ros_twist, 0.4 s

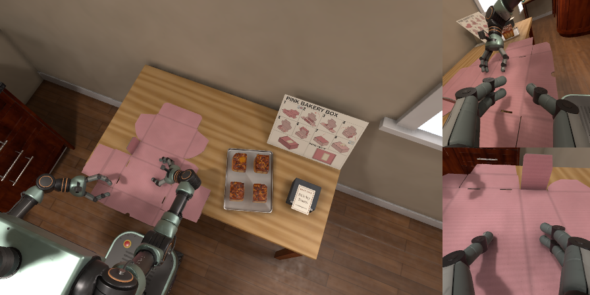R 513 -27 821, 8 79 -60, 100 -3 9, 78, tips 0 -48 145, 12 48 147, -12 48 147. L 339 120 896, 36 -83 -43, -90 -19 -40, 32, tips 0 25 146, 12 -24 147, -12 -24 146. Base. Camera 213 -458 2208, 35 14 -93, 38 -93 1

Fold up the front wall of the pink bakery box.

right_twist: {linear: {x: 0.000, y: 0.000, z: 0.000}, angular: {x: 0.00, y: 0.00, z: 0.00}}
right_gripper: {position: 0.088}
right_thumb: {thumb_x: 0.000, thumb_y: -0.003, thumb_z: 0.001}
right_index: {index_x: 0.000, index_y: 0.000, index_z: 0.000}
right_middle: {middle_x: 0.000, middle_y: 0.000, middle_z: 0.000}
left_twist: {linear: {x: -0.147, y: -0.027, z: -0.078}, angular: {x: 0.29, y: -1.07, z: -0.26}}
left_gripper: {position: 0.033}
left_thumb: {thumb_x: 0.000, thumb_y: 0.000, thumb_z: 0.000}
left_index: {index_x: 0.000, index_y: 0.000, index_z: 0.000}
left_middle: {middle_x: 0.000, middle_y: 0.000, middle_z: 0.000}
cmd_vel: {linear: {x: 0.000, y: 0.000}, angular: {z: 0.000}}
